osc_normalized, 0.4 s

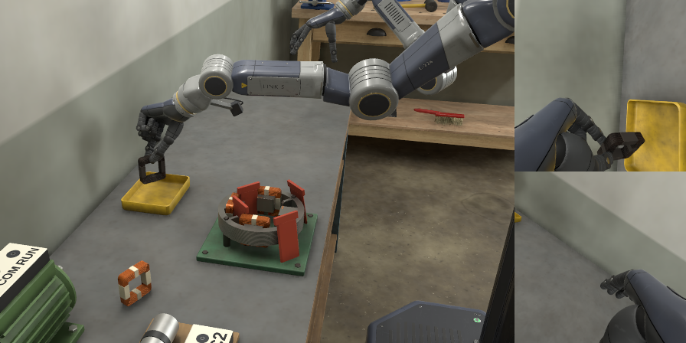R 487 -314 1002, 13 19 -97, 98 14 16, 96, tips 15 -12 123, 21 106 124, 4 106 125, -13 107 122, -28 104 102. L 757 230 906, 35 42 -84, -77 64 0, 3, tips 15 -32 124, 16 -56 126, 7 -45 63, -11 -43 56, -22 -42 51. Base. Camera 307 1178 1394, 20 -87 -46, -97 -23 1

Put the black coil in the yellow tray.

[0.000, 0.000, 0.000, 0.000, 0.000, 0.000, -1.00, 0.000, 0.000, 0.000, 0.000, 0.000, 0.000, 0.000, 0.000, 0.000, 0.000, 0.000, 0.000, 0.000, 0.000, 0.000, -0.028, -0.028, -0.120, -0.032, -0.035, 0.023, 1.00, 0.000, 0.000, 0.000, 0.000, 0.000, 0.000, 0.000, 0.000, 0.000, 0.000, 0.000, 0.000, 0.000, 0.000, 0.000, 0.000, 0.000, 0.000]
